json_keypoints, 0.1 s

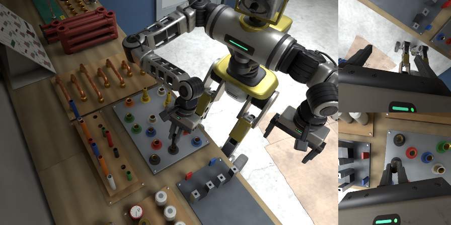R 451 12 911, 31 2 -95, 6 -100 0, 14. L 320 310 1043, 0 0 -100, 0 -100 0, 110. Base. Camera 827 283 1682, -46 -37 -81, -66 75 4
{"right": {"points": [414.4, 9.8, 1025.2, 450.0, 29.3, 911.0, 452.2, -4.8, 911.0]}, "left": {"points": [319.9, 310.0, 1163.3, 320.0, 245.0, 1043.3, 319.9, 375.0, 1043.3]}, "base": [0.0, 0.0, 0.000]}

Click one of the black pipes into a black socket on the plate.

{"right": {"points": [413.7, 9.1, 1021.2, 449.8, 21.4, 907.0, 451.1, 1.5, 907.0]}}
